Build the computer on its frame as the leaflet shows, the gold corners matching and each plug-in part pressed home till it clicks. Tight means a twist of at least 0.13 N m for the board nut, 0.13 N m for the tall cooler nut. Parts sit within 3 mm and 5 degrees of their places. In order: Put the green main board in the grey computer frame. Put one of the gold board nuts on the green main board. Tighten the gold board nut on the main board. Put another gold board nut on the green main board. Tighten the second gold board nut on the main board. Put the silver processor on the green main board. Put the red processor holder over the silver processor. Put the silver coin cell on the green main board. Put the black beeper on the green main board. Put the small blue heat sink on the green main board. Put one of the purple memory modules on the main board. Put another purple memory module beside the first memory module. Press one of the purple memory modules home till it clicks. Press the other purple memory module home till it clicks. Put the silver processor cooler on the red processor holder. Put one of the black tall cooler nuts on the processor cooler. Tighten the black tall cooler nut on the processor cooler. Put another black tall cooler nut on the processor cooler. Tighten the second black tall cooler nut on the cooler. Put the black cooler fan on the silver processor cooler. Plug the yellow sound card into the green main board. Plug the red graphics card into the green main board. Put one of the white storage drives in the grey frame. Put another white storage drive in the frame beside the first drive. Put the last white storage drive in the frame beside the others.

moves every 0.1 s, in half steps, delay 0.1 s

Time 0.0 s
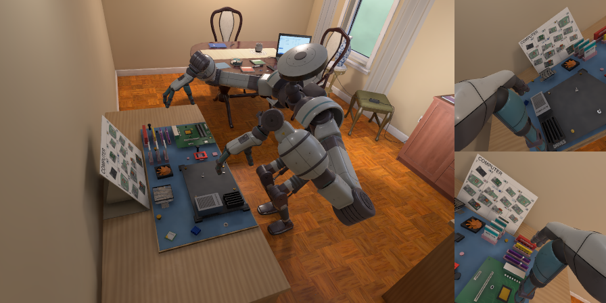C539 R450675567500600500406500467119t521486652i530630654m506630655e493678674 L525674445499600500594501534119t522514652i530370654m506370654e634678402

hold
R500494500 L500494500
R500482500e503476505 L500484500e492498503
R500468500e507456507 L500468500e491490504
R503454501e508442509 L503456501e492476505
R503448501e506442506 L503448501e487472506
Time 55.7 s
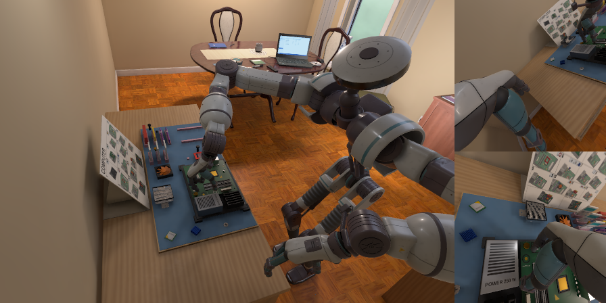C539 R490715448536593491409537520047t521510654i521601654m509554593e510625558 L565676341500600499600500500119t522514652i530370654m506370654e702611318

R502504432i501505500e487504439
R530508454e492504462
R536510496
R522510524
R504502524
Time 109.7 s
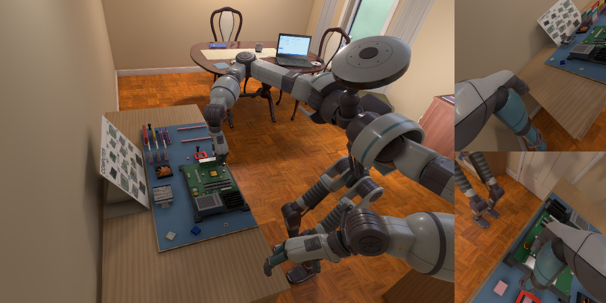C539 R507715505485593534538537415047t522509653i521600655m509554592e538628610 L564676341500600499600500500119t522514652i530370654m506370654e702611318

R561498506i501505500e519500519
R546504546i501505500e544506543
R511508550
R480512527
R472512501
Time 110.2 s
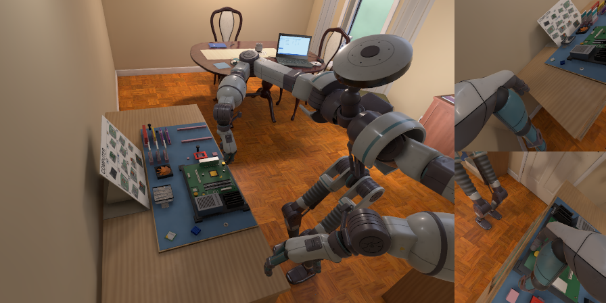C539 R515716511484593534538537415050t522509653i522606655m509554592e544629616 L565676341500600499600500500119t522514652i530370654m506370654e702611318

R480504487
R481500486i497501500
R478500488
R473500491i496501499
R471502495i496496499
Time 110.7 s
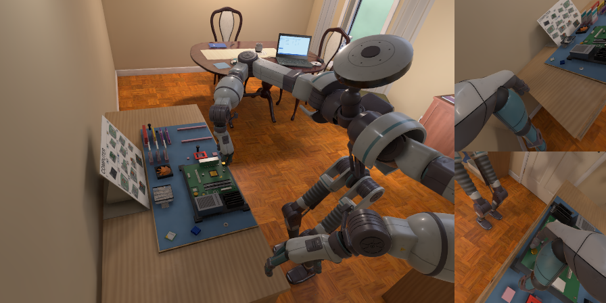C539 R512717508485593534540537416054t522510653i523614654m509554592e541629613 L565676341500600499600500500119t522514652i530370654m506370654e702611318

R473502503i496491500
R478500507i497489500
R479494497i499489501
R486490483i500491500
R518488469i500495500e481490479
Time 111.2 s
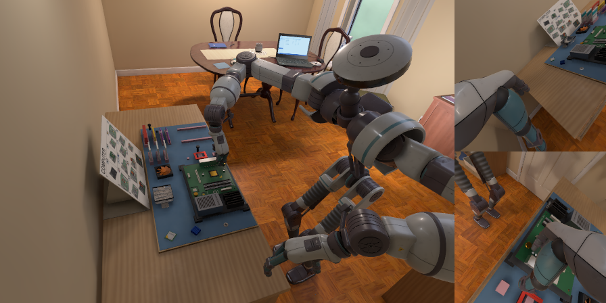C539 R506716507485593534538537415049t522509653i520603654m509554592e539629611 L565676341500600499600500500119t522514652i530370654m506370654e702611318

R551492469i501502500e491492489
R561498506i501504500e520496523
R546502546
R511508550i500502500
R479510526
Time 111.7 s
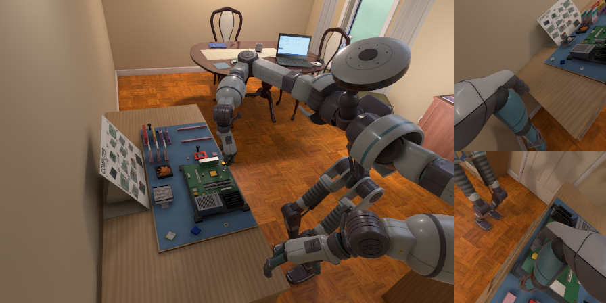C539 R516715510484593534538538415050t522509653i521605654m509554592e544629616 L565676341500600499600500499119t522514652i530370654m506370654e702612318

R472512501
R480506487
R480500484
R478500488
R472502494i496499500
